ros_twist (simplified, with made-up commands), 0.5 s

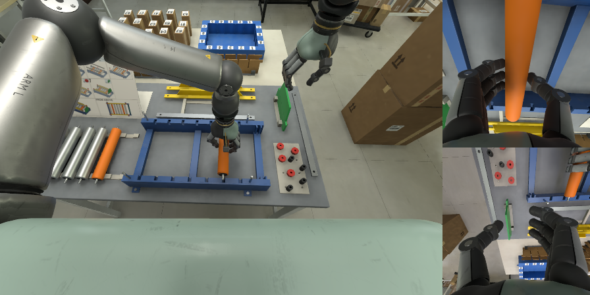R 564 -242 320, 1 0 -100, 0 100 0, 45, tips 0 -32 145, 23 31 146, 0 31 146, -23 31 146. L 464 -11 103, 0 1 -100, 3 100 1, 35, tips 0 27 145, 23 -26 146, 0 -26 146, -23 -26 146. Base. Head 0 60. Camera 123 -2 680, 50 0 -87, 0 -100 0

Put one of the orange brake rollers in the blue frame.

right_twist: {linear: {x: 0.000, y: 0.001, z: 0.000}, angular: {x: 0.00, y: 0.00, z: 0.00}}
right_gripper: {position: 0.045}
right_thumb: {thumb_x: 0.000, thumb_y: 0.000, thumb_z: 0.000}
right_index: {index_x: 0.000, index_y: 0.000, index_z: 0.000}
right_middle: {middle_x: 0.000, middle_y: 0.000, middle_z: 0.000}
right_ring: {ring_x: 0.000, ring_y: 0.000, ring_z: 0.000}
left_twist: {linear: {x: -0.001, y: -0.005, z: -0.016}, angular: {x: 0.00, y: 0.00, z: 0.00}}
left_gripper: {position: 0.020}
left_thumb: {thumb_x: 0.000, thumb_y: 0.000, thumb_z: 0.000}
left_index: {index_x: 0.000, index_y: 0.000, index_z: 0.000}
left_middle: {middle_x: 0.000, middle_y: 0.000, middle_z: 0.000}
left_ring: {ring_x: 0.000, ring_y: 0.000, ring_z: 0.000}
cmd_vel: {linear: {x: 0.000, y: 0.000}, angular: {z: 0.000}}
head: {pan: 0.00, tilt: 0.00}
